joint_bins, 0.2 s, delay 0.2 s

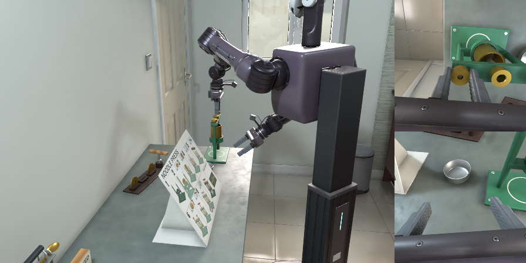R joints 68 25 -126 113 15 -34 -113, 340 124 103, 37 73 -57, 89 -45 0, 93. L joints 114 9 -132 76 -57 31 -155, 570 84 223, 0 0 -100, -73 69 0, 27. Torso joints 852. Base. Camera -939 1109 809, 80 -48 -36, -52 -85 -3

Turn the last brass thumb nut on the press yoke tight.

128 128 128 128 128 128 128 215 128 128 128 127 128 128 128 97 128 128 128 128
